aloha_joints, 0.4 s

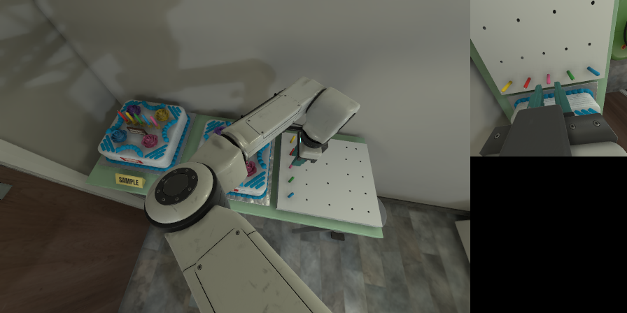R joints -59 67 96 96 -67 -87 52, 772 46 79, 0 0 -100, -100 0 0, 24. Torso joints 506. Base. Head 10 64. Camera 503 206 579, 43 8 -90, 17 -99 0
[-1.036, 1.178, 1.673, 1.681, -1.171, -1.522, 0.899, 0.26, 0.506, 0.000, 0.000, 0.000, 0.173, 1.116]

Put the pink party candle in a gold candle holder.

[-1.037, 1.174, 1.675, 1.677, -1.167, -1.517, 0.903, 0.26, 0.506, 0.000, 0.000, 0.000, 0.173, 1.116]
